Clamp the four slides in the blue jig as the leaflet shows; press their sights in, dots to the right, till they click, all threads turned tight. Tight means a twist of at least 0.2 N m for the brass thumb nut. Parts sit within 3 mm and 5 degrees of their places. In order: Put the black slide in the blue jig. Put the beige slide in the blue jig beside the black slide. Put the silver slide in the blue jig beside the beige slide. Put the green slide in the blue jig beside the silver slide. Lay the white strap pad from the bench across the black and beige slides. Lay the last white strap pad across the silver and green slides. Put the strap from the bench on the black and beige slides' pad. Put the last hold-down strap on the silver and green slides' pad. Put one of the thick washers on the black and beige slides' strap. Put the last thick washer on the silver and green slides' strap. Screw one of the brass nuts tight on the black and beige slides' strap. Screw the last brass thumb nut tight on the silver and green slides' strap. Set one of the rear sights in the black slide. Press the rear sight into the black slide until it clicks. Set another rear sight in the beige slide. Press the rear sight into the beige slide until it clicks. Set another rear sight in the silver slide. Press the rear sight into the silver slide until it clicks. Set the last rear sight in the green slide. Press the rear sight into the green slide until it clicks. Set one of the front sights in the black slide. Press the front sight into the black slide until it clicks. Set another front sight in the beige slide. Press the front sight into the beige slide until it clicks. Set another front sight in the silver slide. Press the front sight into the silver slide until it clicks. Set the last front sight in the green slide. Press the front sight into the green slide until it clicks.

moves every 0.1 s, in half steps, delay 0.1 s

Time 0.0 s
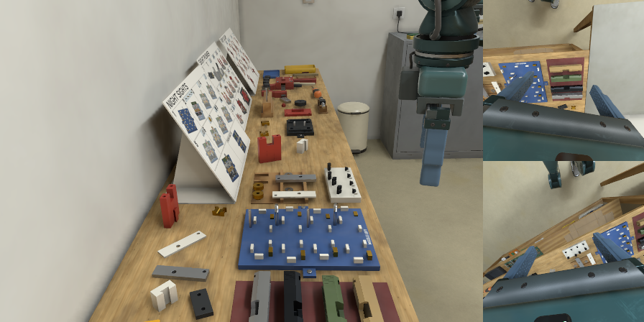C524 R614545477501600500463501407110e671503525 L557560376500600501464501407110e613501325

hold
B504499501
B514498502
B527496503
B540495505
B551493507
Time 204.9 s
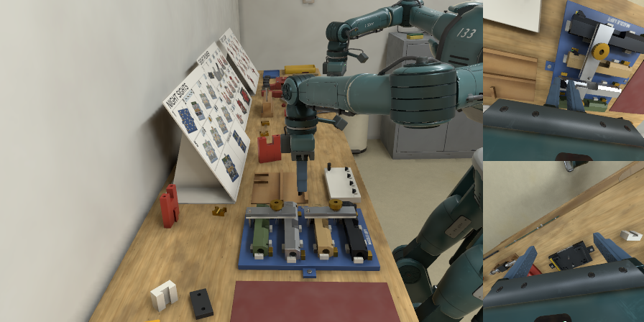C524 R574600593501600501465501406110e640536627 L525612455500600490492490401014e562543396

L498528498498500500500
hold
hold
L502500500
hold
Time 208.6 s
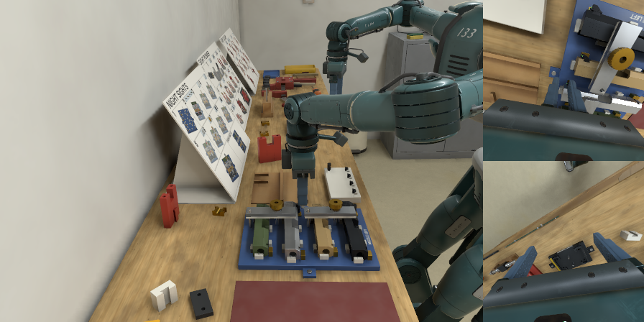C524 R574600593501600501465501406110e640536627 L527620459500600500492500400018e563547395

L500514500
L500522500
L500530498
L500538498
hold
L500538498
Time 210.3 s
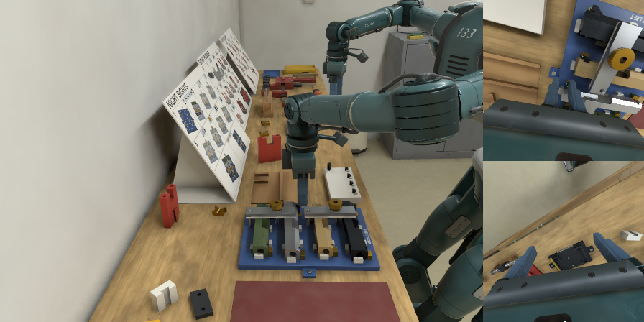C524 R574600593501600501465501406110e640536627 L527617460500600500492500400019e562546395

L547480587500496500500e469484554
L559494610500494500500
L562498615500494500500
L563500617500494500500
L560502615
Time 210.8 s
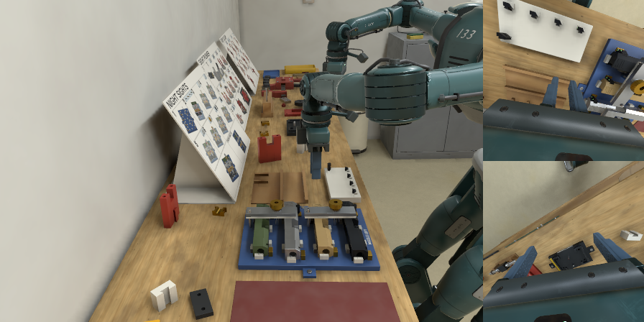C524 R574600593501600501465501406110e640536627 L541613485500600500497500400021e553544415

L555502606502496500500
L546506590502496500500
L531514560
L518520533500498500500
L508516513
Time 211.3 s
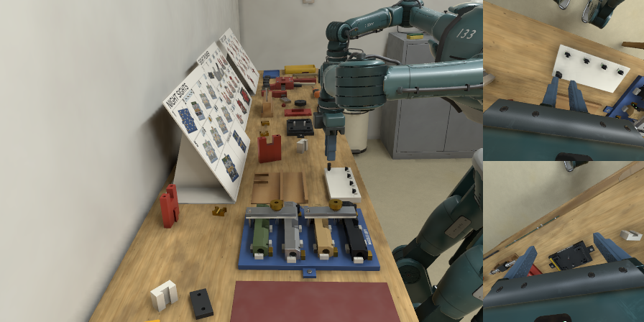C524 R574600593501600501465501406110e640536627 L553616509500600500500500400021e549547435

hold
L500502500
hold
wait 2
L500510500
L500518500
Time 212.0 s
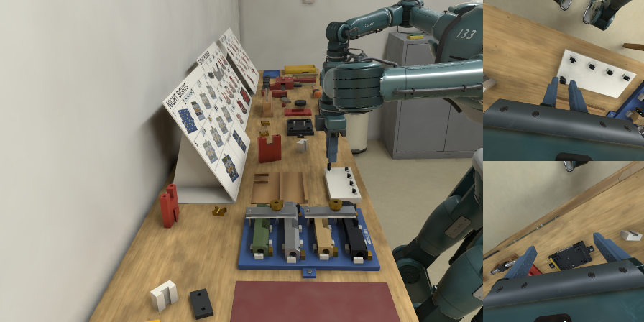C524 R574600593501600501465501406110e640536627 L553617510500600500500500400021e549548435

L500522500
L500516500
L500510500
hold
hold
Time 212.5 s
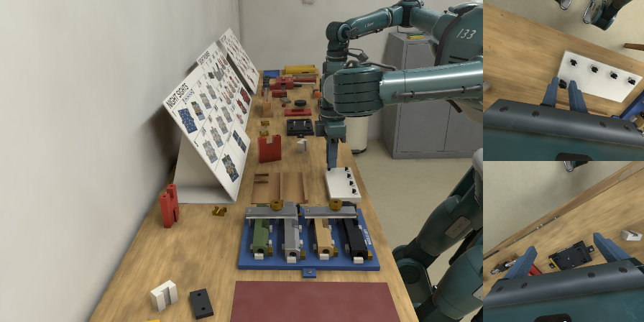C524 R574600593501600501465501406110e640536627 L553621510500600500500500400021e549550436

L500500500502500500479
hold
hold
hold
hold
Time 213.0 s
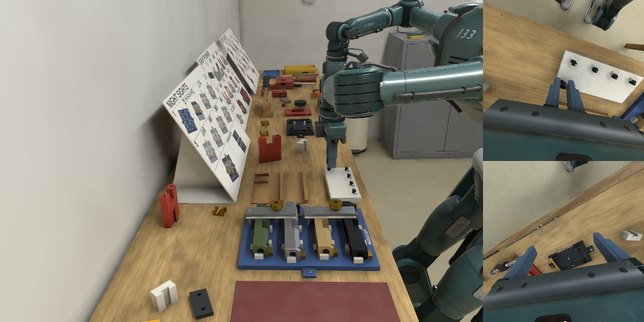C524 R574600593501600501465501406110e640536627 L553621510500600501500501400014e549550435

hold
L498478500
L495454495
L481438475498502500500e502460473
L461438450496502501500e504460455
L440458425496502499500e509470436
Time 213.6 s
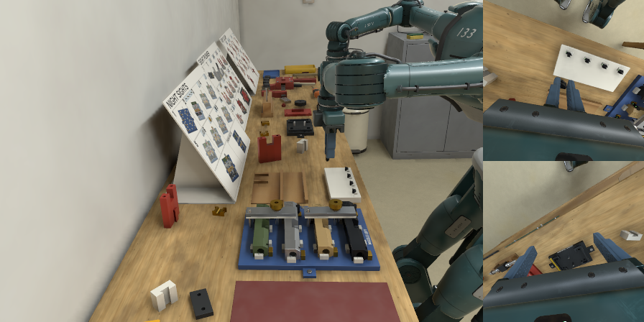C524 R574600593501600501465501406110e640535627 L547608502500600500499500400014e550543430

L427486407494504499500
L420498398494504501500
L420500398494504501500
L420500398494504501500
L420500398494504501500
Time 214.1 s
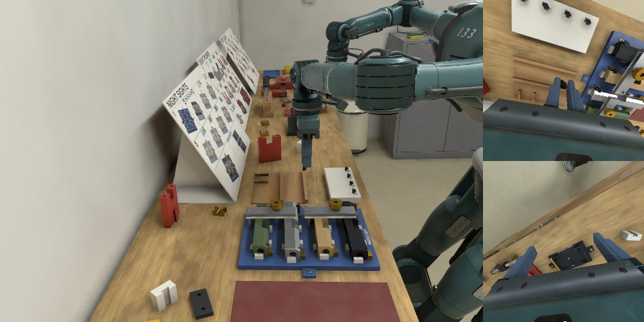C524 R574600593501600501465501406110e640536627 L528608478500600495496495400014e555542410

L422502402494504501500
L425506407494504501500
L438516423494504501500
L454524443
L477534470
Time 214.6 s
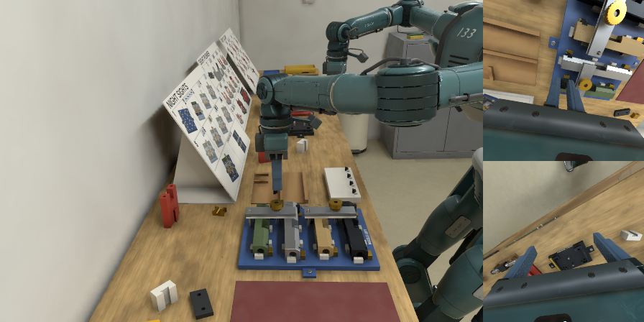C524 R574600593501600501465501406110e640536627 L510612454500600491493491401014e558544402

L492536491
L498526500
hold
hold
hold
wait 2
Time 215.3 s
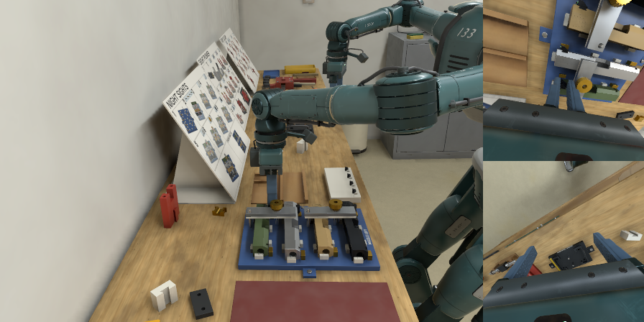C524 R574600593501600501465501406110e640536627 L510616454499600490492490401014e558546402

L502500500
L502502500e499492504
L500504500e497494505
L498504502
L499504504
L497502505
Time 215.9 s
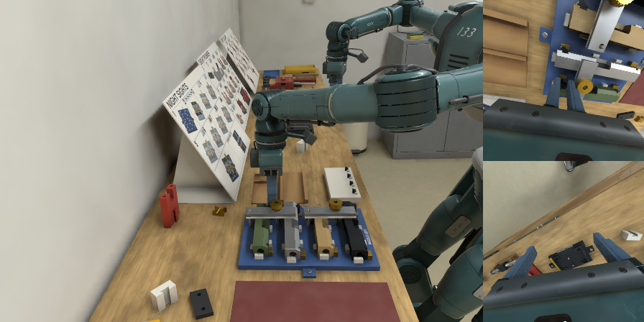C524 R574600593501600501465501406110e640535627 L510617454499600490493490401014e558545403

L497500507502502500500
L499500504508502499500
L499500504512500500500
L498502502514500500500
L498502502512500500500
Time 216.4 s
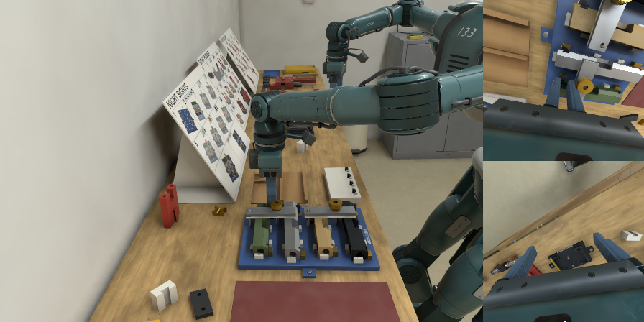C524 R574600593501600501465501406110e640535627 L509617454500600496492496400014e559546401

L500502500508500501500
L500504500
L500508500502502500500
L500510502
L500508502
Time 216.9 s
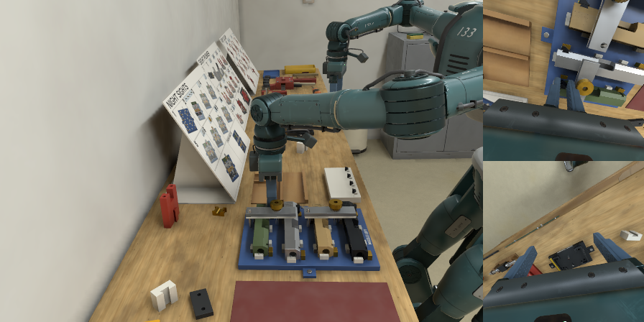C524 R574600593501600501465501406110e640535627 L509618454500600500492500400014e560547400

hold
hold
hold
L502500502502500500510
L502500502500500500504
L500500500
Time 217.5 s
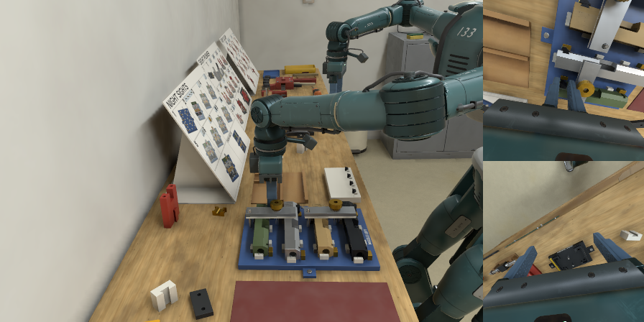C524 R574600593501600501465501406110e640535627 L510619454500600500492500400018e560547400

hold
L501496504
L506490513
L507492519
L507506517
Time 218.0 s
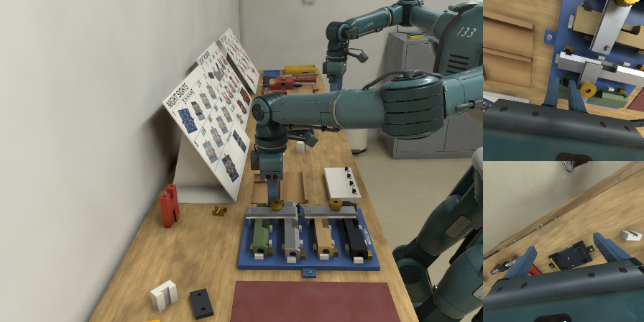C524 R574600594501600501465501406110e640535627 L511617457500600500492500400018e559547400

L506516511
L503516506
L500508502
hold
hold
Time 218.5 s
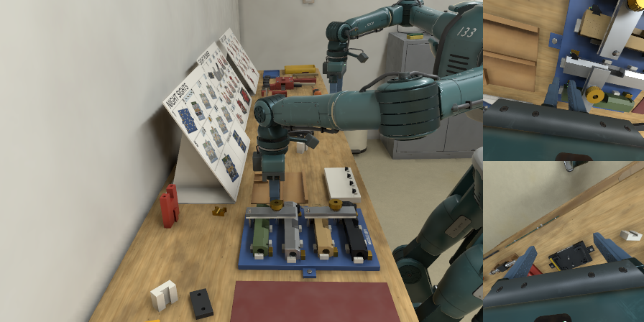C524 R574600593501600501465501406110e640535627 L511620458500600500492500400018e559548401

hold
L500512500
L500520500
L500530498500500498500
L500536498
L500536498
hold
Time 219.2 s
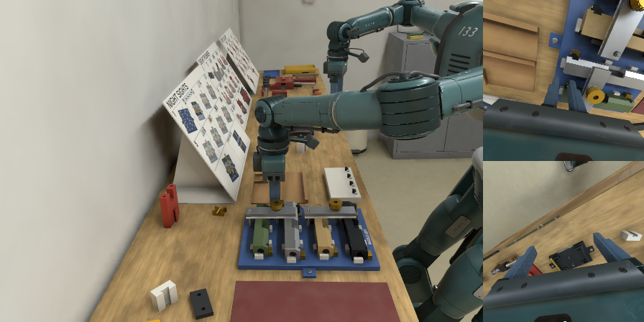C524 R574600594501600501465501406110e640535627 L511620458499600499492499400018e558548402

hold
L500534498
L500520498
L500506498
L500502500
L500502500
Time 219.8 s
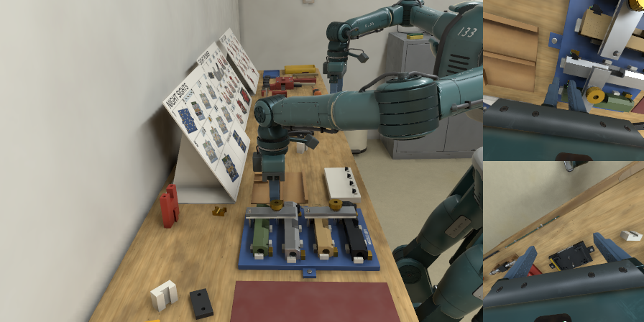C524 R574600594501600501465501406110e640536627 L511620458500600499492499400018e558548402

hold
hold
L506484501
L521468506500500500503
L556470519
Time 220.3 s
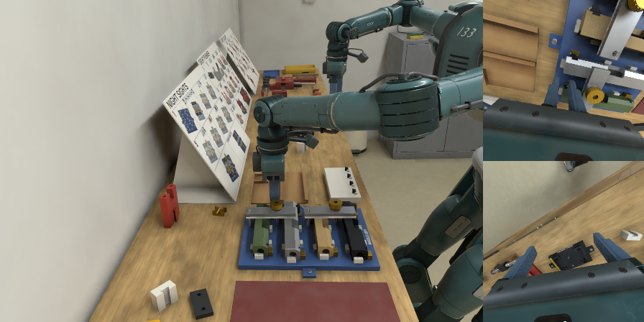C524 R574600593501600501465501406110e640535627 L512618458501600500492500400018e559547401

L593486531
Re500500500 L614496537e511490482
L621500540
L621500540
L620502538500502498500
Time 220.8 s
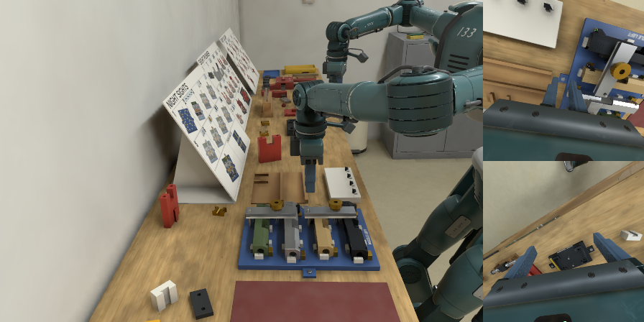C524 R574600593501600501465501406110e640535627 L538614467500600500492499400021e561545397

L605502535
L588506530
L560514520502500500500
L534522510
L515516506
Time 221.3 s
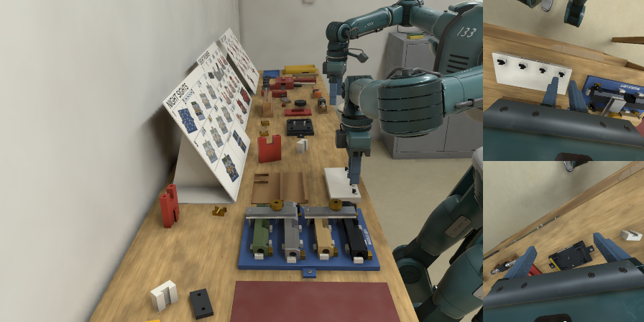C524 R574600593501600501465501406110e640535627 L562617475500600500491500400021e559547401

hold
hold
hold
L498514498e499498504
L498526498e499506504
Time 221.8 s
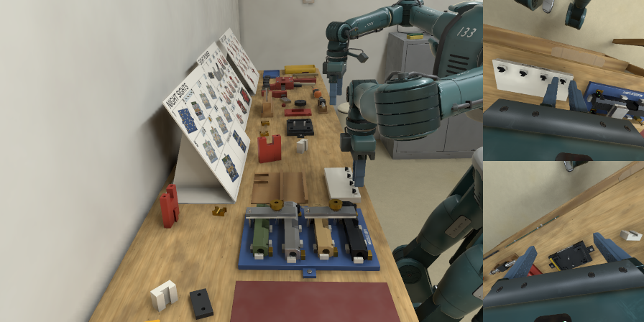C524 R574600593501600501465501406110e640536627 L562619475500600500491500400021e559548402

L498526500
L500520500
L500512500
hold
hold
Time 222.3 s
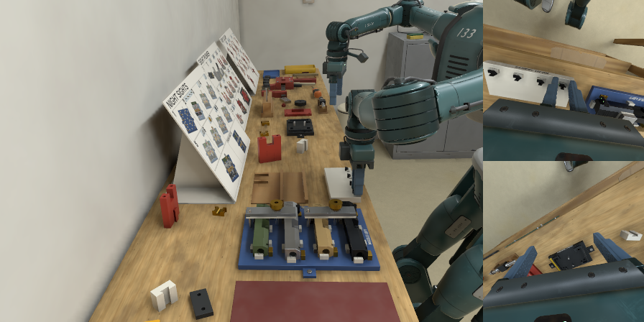C524 R574600593501600501465501406110e640536627 L562623475500600500491500400021e558550402

hold
L500500500500500500479
hold
hold
hold
hold
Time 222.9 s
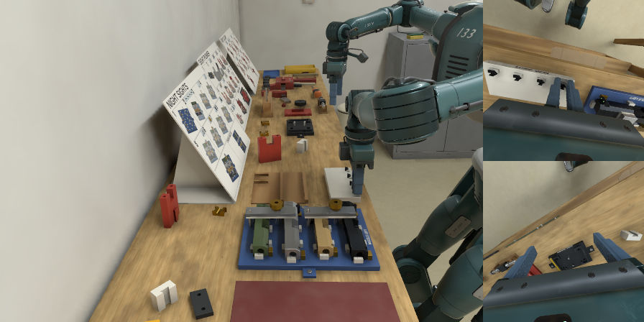C524 R574600593501600501465501406110e640536627 L562623475500600500491500400013e558550402

hold
L500474498
L499448492
L495436460502500500500
L491442424504500499500
L486462393508500499500
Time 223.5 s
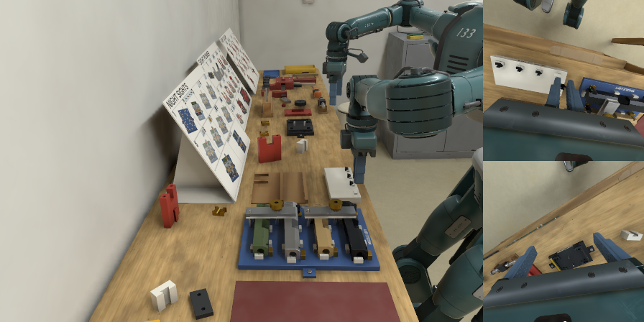C524 R574600594501600501465501406110e640536627 L561611467500600502491502400013e565544391

L482486373508500499500
L481500367508500499500
L481502367508500499500
L479504366506498499500
L480506370506498499500
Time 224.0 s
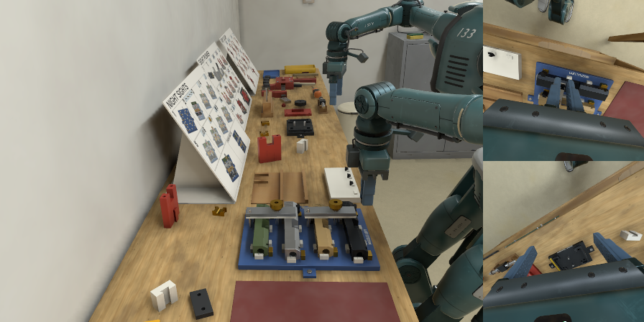C524 R574600593501600501465501406110e640536627 L556610431501599510492510401013e600547366

L483512391506500499500
L488522417
L492534453500500500500
L495540481500500500500
L499528496
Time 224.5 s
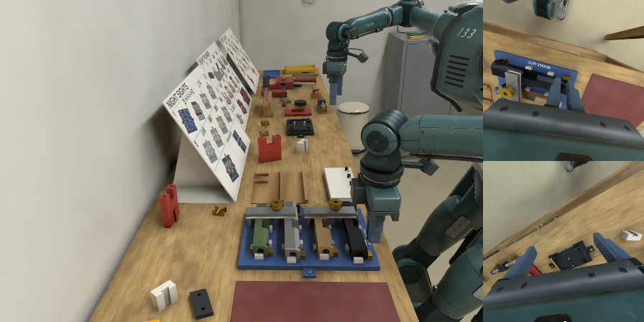C524 R574600593501600501465501406110e640536627 L553617412502599513492513401013e613547362

hold
hold
hold
L498504500
L496508501
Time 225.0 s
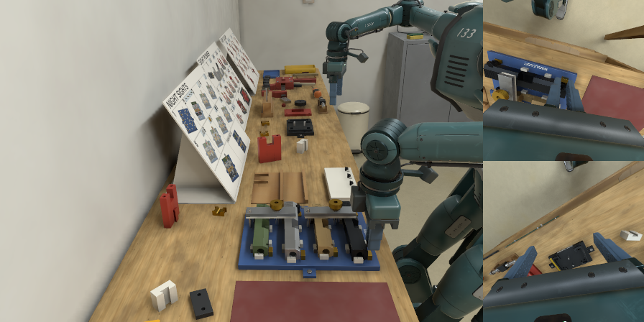C524 R574600593501600501465501406110e640536627 L553618412502599513492513401013e612547362

L498508498
L497502494
L497502492498500500500
L495502495496500501500
L495502497490500502500
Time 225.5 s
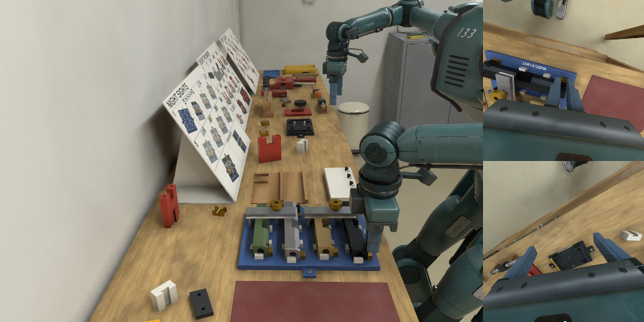C524 R574600594501600501465501406110e640536627 L553619412502599512491512401013e612547362

L495504497484500503500
L495504497482500503500
L496504499484500503500
L496506501
L496506501496498501500
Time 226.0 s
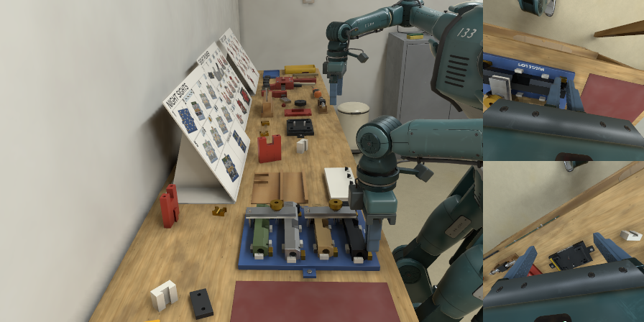C524 R574600594501600501465501406110e640536627 L553619412501600500491500400013e608547363

L498508500
hold
hold
hold
L498502500500502502510
L498502500500502500505
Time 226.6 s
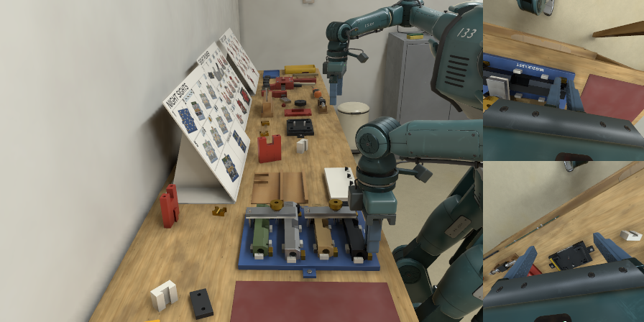C524 R574600593501600501465501406110e640536627 L553619412501600499491499400013e607547363

L498502500500500500500
hold
L498502502
L502498510
L505498519
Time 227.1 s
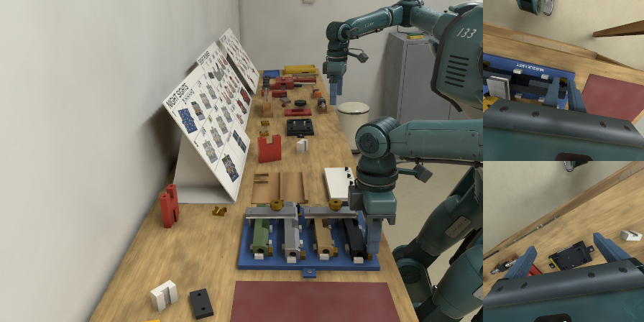C524 R574600593501600501465501406110e640536627 L553619414501600499491499400017e607547364

L508504521
L507510515
L501512508
L496514503
hold
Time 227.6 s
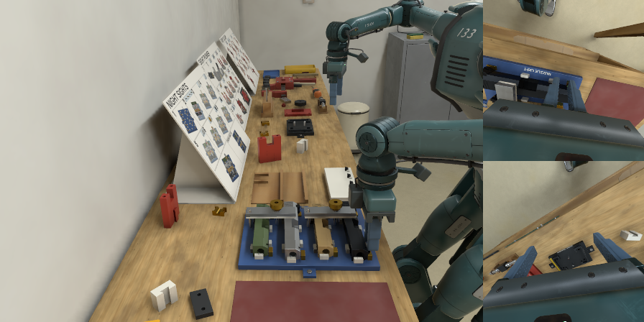C524 R574600593501600501465501406110e640536627 L554621416501600499491499400017e604548364

hold
hold
L498512498
L498522498
L498530498
L498534498
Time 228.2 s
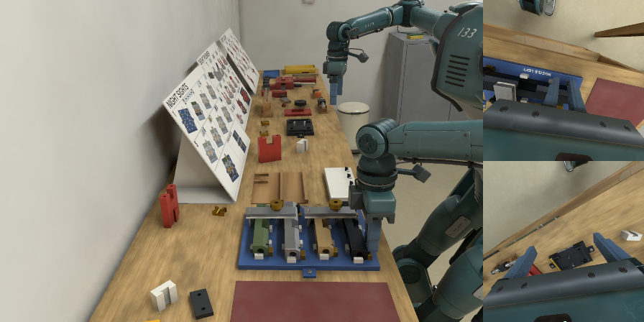C524 R574600594501600501465501406110e640536627 L554622416500600499492499400018e604548364

L498536498
hold
hold
L498534498
L498520498
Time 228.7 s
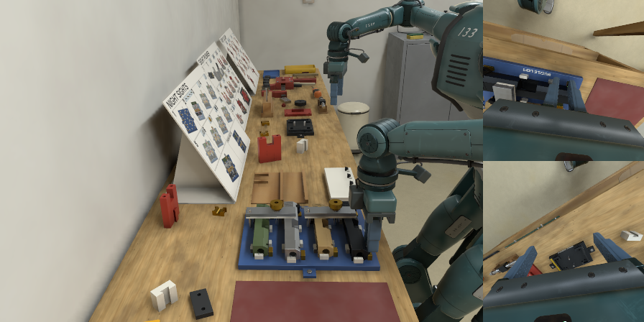C524 R574600594501600500465501406110e640536627 L554622416499600497492497400018e604548364

L498506498
L498502498504500497500
hold
hold
hold
L496480499
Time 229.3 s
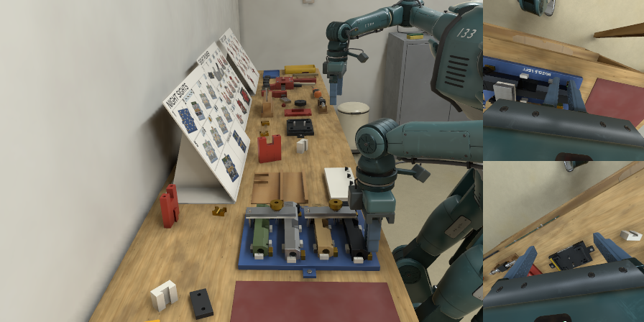C524 R574600594501600501465501406110e640536627 L554622416501600499492499400017e604548364

L497456505
L501436528
L510436557500500500503
L514460593
L516486619
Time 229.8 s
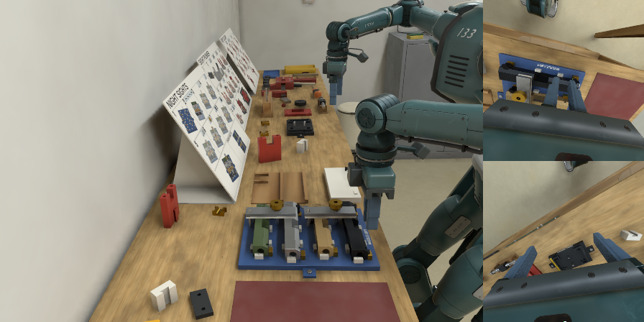C524 R574600593501600501465501406110e640536627 L555608428500600499492499400020e597547367

L518500631e383500563
L518500631e382498581
L518500631e386498595
L518502631
L518504627
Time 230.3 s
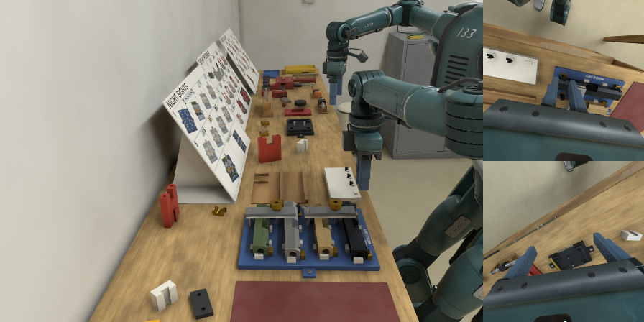C524 R574600593501600501465501406110e640536627 L559608460501600499492499400020e567547390

L516508617502498500500
L512520593
L507532566
L504540534
L500542510
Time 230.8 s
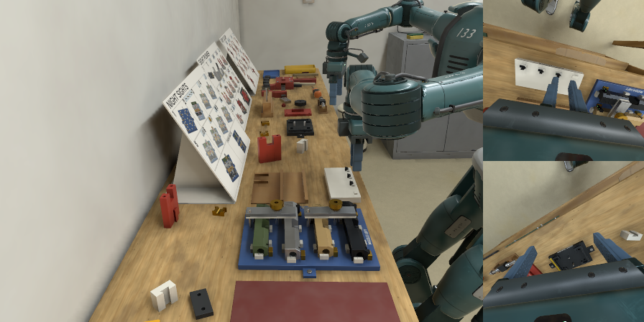C524 R574600594501600501465501406110e640536627 L563613486501600500493500400020e554552411

L500528500
hold
hold
hold
L498512500500502502500
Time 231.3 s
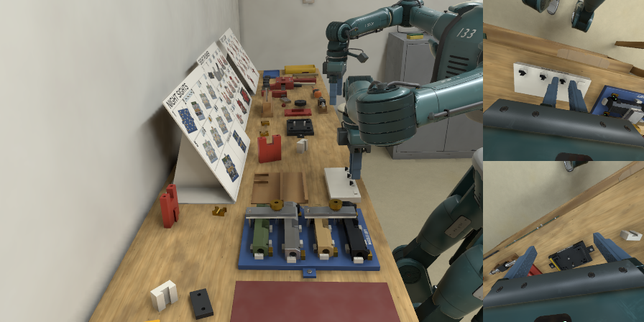C524 R574600593501600501465501406110e640536627 L563618486501600500493500400020e555554411

L500524502
L500526502500502500500
L500520500
hold
L500504500
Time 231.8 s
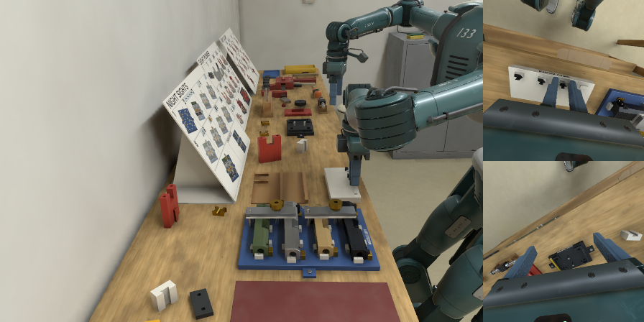C524 R574600593501600501465501406110e640536627 L563623486500600500491500400020e555556412

hold
hold
L502500500500500500479
hold
hold
hold
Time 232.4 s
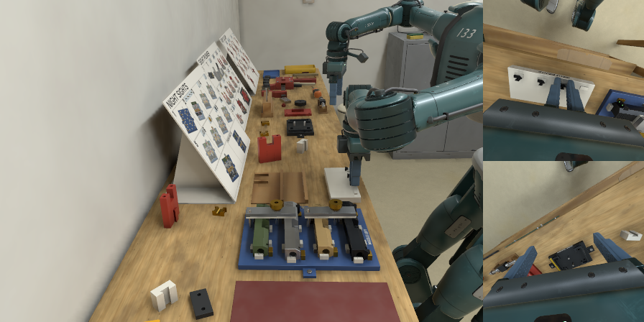C524 R574600593501600501465501406110e640536627 L563623486500600500491500400013e555557412

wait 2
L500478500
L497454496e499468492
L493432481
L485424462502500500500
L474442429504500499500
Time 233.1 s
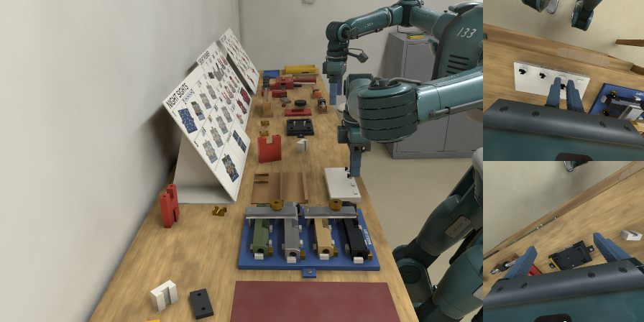C524 R574600594501600501465501406110e640536627 L562612484500600501491501400013e556549406

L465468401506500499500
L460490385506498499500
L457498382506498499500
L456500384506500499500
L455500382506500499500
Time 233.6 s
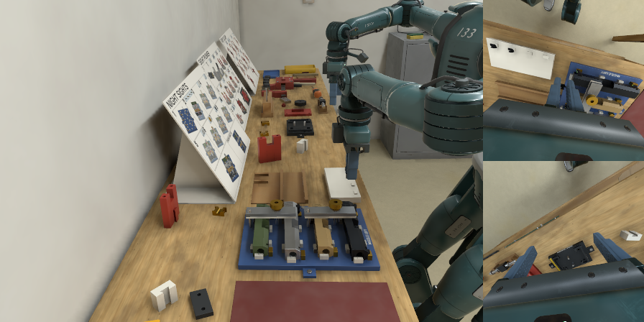C524 R574600593501600501465501406110e640536627 L552606455501600507492507401000e578547378

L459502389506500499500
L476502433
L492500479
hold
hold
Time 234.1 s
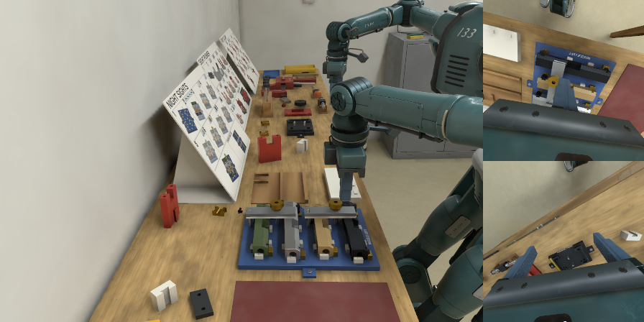C524 R574600594501600501465501406110e640536627 L545606437501599510492510401000e589547371

hold
L479500510500490500520
L455500520498480498500
L425500533495466497500
L400500546493454497500
